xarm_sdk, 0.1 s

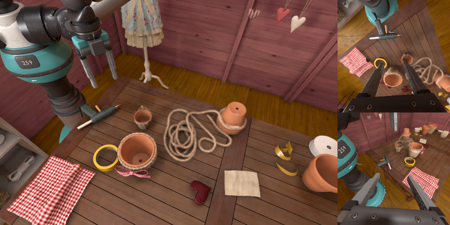R 292 -78 213, -12 81 -57, 99 11 -4, 80. L 235 259 235, 11 1 -99, -45 89 -4, 56. Camera 682 357 617, -59 14 -80, 22 98 1
right.set_servo_cartesian([291.9, -78.3, 212.8, -175.8, -54.8, 93.0])
right.set_gripper_position(850)
left.set_servo_cartesian([234.9, 259.3, 234.7, -177.6, 5.8, -153.0])
left.set_gripper_position(595)

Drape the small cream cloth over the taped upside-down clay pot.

right.set_servo_cartesian([291.8, -78.4, 212.7, -175.8, -54.8, 93.0])
left.set_servo_cartesian([258.9, 290.7, 229.6, -174.3, 9.0, -137.5])
